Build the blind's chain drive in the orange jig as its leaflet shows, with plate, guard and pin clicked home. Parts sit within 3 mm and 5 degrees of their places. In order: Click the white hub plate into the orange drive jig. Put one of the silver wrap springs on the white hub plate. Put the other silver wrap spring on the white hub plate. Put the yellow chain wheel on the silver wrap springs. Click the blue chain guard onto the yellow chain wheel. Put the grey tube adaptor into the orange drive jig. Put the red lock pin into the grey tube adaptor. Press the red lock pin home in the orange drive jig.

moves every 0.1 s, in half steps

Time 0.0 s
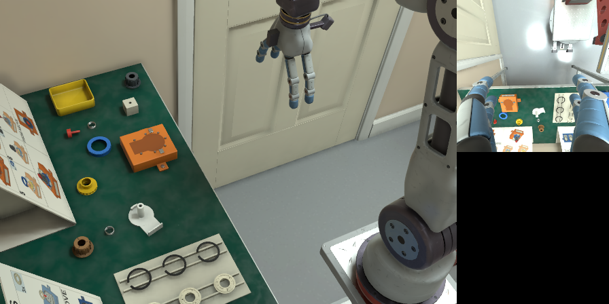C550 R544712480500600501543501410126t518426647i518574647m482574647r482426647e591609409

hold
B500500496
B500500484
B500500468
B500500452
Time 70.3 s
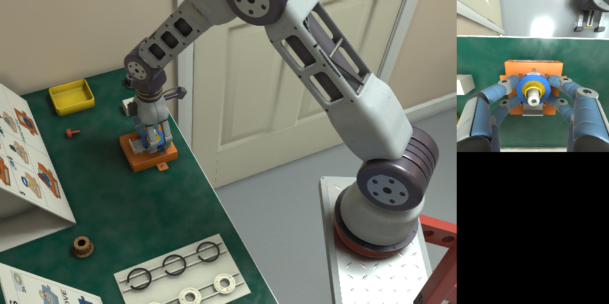C550 R471776489500600500548500412045t520471645i518532646m482531646r482471645e526642460

R501482502t499492501i500507500m500507500r500492501
R498464507500502500500t498492501m500507500r500491501
R492450516500508500500t499496500i500503500m500504500r500495501
R484440538500522500500t499499500m500501500r500499500
R475442566500536500500i500499500r500501500
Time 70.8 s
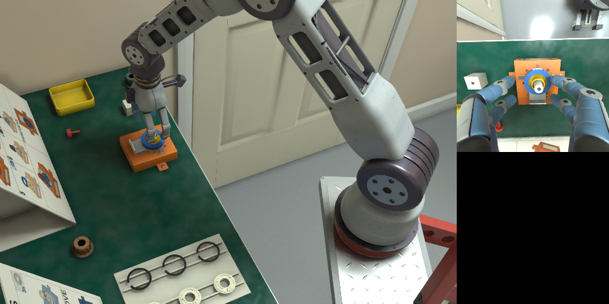C550 R470766493500600500541500409059t519463646i518538646m482537646r482462646e530639460

R467454593498552501500
R459474612500562503500
R456496622500568503500
R456510624501570502500
R457522623502570503500
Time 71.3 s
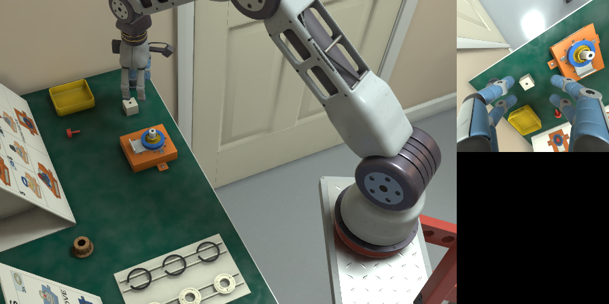C550 R459760521498600500488499401058t518463646i518537646m482537646r482463646e526650473

R461528621502568503500
R466536611502562503500
R469544596502556503500
R476542570502542503500
R486536547502526503500
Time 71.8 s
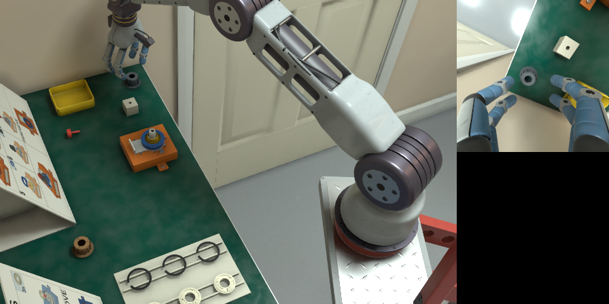C550 R450769547497600502440499420058t518463646i518537646m482537646r482463646e520676488

R493524523503512500500
R496514508
R497506500
R500500500501500502500
hold
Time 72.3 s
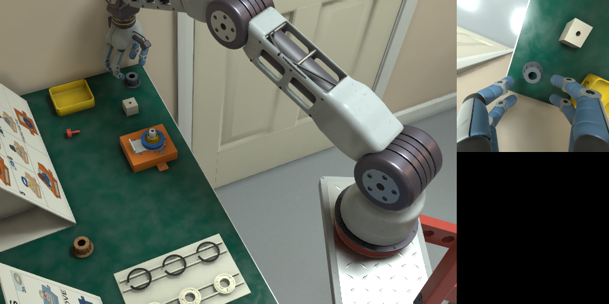C550 R449773551497600503435500424058t518463646i518537646m482537646r482463646e519681490

hold
hold
R498502501t500501500i500499500m500498500r500502500
R498506501t500505500i500495500m500495500r500505500
R498516501
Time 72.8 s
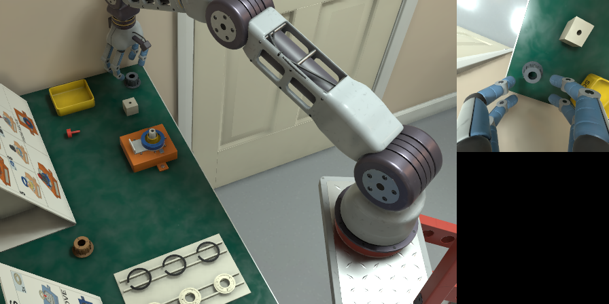C550 R449773551496600503435500424053t518466646i518535646m482534646r482466646e519681490

R498524501t500501500i500499500m500499500r500501500
R498534501t500509499i500487498m500487498r500513498
R500534500t500501500i500499500m500499500r500501500
R500526500t500505499i500493499m500492499r500508499
R500514500t500497501i500504501m500504501r500496501
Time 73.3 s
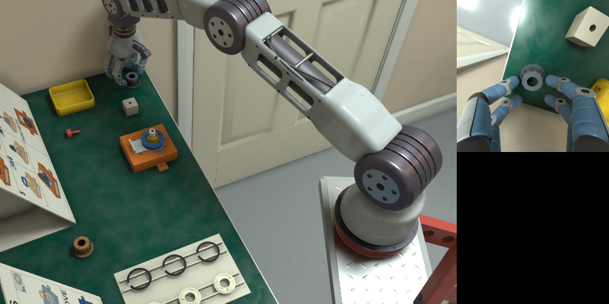C550 R449781551496600503435500424040t518471646i518528646m482527646r482473646e518686491

Rr500496501
R500502500
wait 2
Rt500502500i500499500m500498500r500502500
Rt500506500i500495500m500495500r500506500
R502500499i500491500r500505500
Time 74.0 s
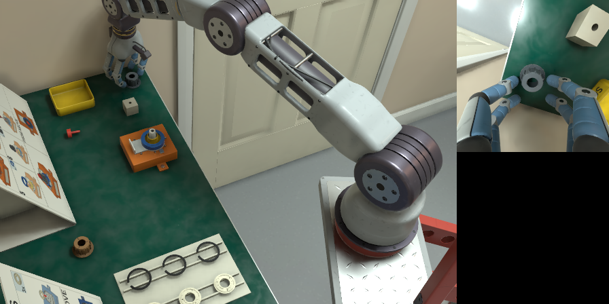C550 R449781551496600503435500424043t518471647i518530646m482529647r482471647e518686491

Rt500506500i500495500m500495500r500505500
Rt500506500i500495500m500495500r500505500
Ri500496500m500495500r500505500
Rt500507497i500489497m500491497r500510497
Rt500519492i500471488m500474489r500526489
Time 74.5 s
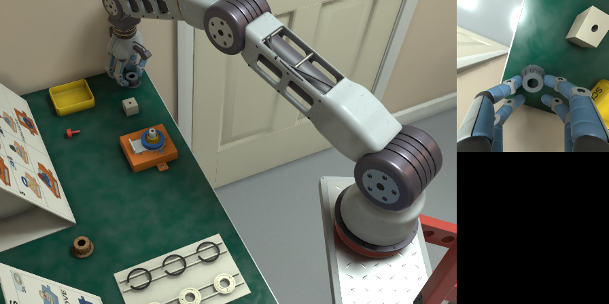C550 R449781551496600503435500424031t518477647i518524647m482521646r482480646e518686491

Rt500526488i500462481m500467483r500533483
R500492497500502500500t500522491i500468485m500480491r500520490
R502480493500506500500t500517493i500475490m500495498r500505498
R507460479500514500500t500512496i500481493m500501501r500499501
R514446463500524500500t500509497i500486495m500504502r500496502
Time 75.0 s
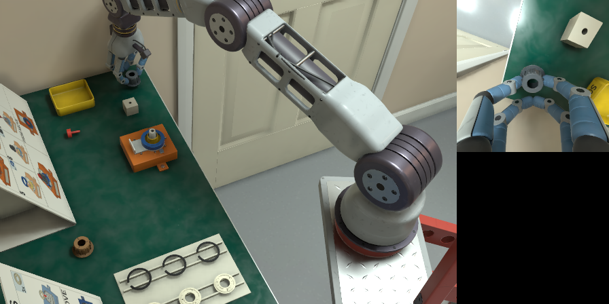C550 R450777549496600503432500427028t518478646i518522646m482506641r482494641e519681489

R524440443500538500500t500507498i500489497m500507503r500494503
R533444425500548500500t500507498i500491497m500507503r500493503
R536450413499554498500t500506498m500506502
R538456406499558498500t500507498m500503501
R541464404499562498500t500508497i500488496m500499499r500501499
